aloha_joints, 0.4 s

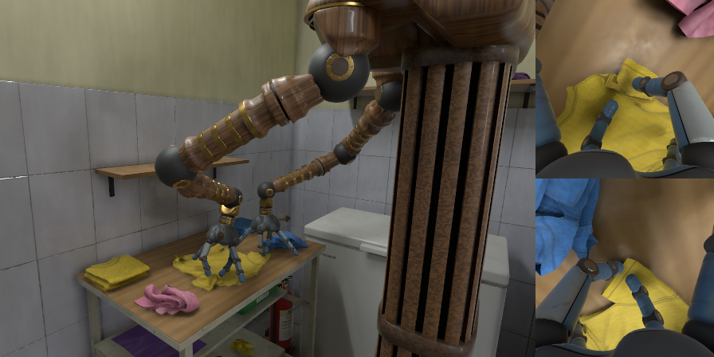R joints 51 60 -117 96 55 -70 -46, 579 -205 19, 0 0 -100, -26 97 0, 12, tips 0 -16 179, 146 0 158, 0 16 179, -144 0 159. L joints 26 62 -113 90 -125 87 156, 580 109 44, 0 32 -95, 17 93 31, 40, tips 0 30 179, 146 0 157, 0 -30 179, -145 0 159. Torso joints 526. Base. Camera -195 890 592, 57 -81 -17, -82 -58 3
[0.455, 1.081, -1.980, 1.566, -2.181, 1.524, 2.730, 0.20, 0.000, 0.030, 0.179, 0.146, 0.000, 0.157, 0.000, -0.030, 0.179, -0.145, 0.000, 0.159, 0.886, 1.054, -2.040, 1.676, 0.967, -1.223, -0.804, 0.06, 0.000, -0.016, 0.179, 0.146, 0.000, 0.158, 0.000, 0.016, 0.179, -0.144, 0.000, 0.159, 0.526, 0.000, 0.000, 0.000]

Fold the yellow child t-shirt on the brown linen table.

[0.563, 1.100, -1.972, 1.665, -2.172, 1.464, 2.690, 0.20, 0.000, 0.030, 0.179, 0.146, 0.000, 0.157, 0.000, -0.030, 0.179, -0.146, 0.000, 0.158, 0.885, 1.053, -2.041, 1.674, 0.965, -1.223, -0.804, 0.07, 0.000, -0.016, 0.178, 0.146, 0.000, 0.157, 0.000, 0.016, 0.180, -0.147, 0.000, 0.157, 0.526, 0.000, 0.000, 0.000]
